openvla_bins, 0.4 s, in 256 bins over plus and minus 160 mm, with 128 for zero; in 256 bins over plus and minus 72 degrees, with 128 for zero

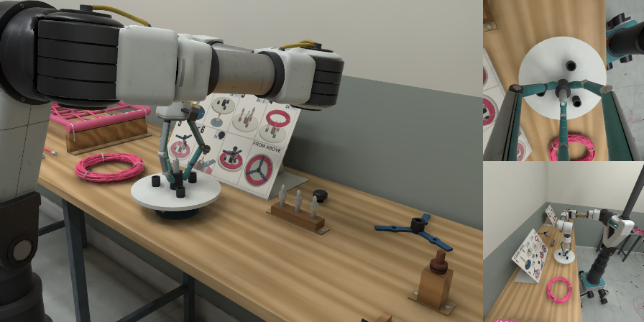R -157 35 1129, -3 94 34, -99 1 -13, 25, tips 0 -20 199, 16 9 199, -16 9 199. Camera 522, 2 -94 -35

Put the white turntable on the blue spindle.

128 134 131 128 128 128 15 128 128 128 128 128 128 128 128 128
